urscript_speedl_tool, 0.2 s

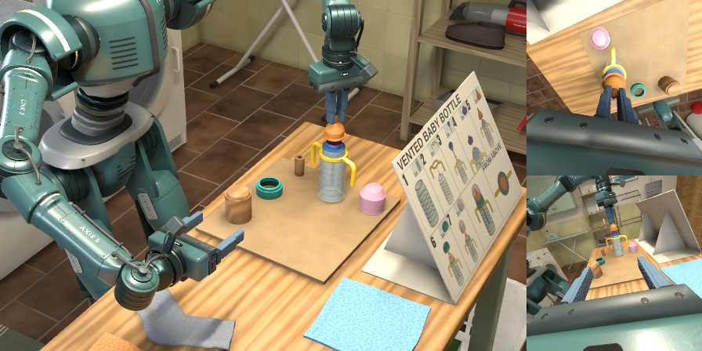R -82 899 1191, 57 7 82, 82 1 -57, 80. L 147 860 1518, -1 100 0, -90 -1 -43, 12. Base. Camera 1951, 0 55 83, 100 0 0

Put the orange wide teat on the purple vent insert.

speedl(in_tool([0.000, 0.000, 0.000, 0.00, 0.00, 0.00]), a=5) # right
rq_move(70) # right
speedl(in_tool([0.001, -0.002, 0.038, 0.00, 0.00, 0.00]), a=5) # left
rq_move(255) # left
set_base([0.000, 0.000, 0.00])
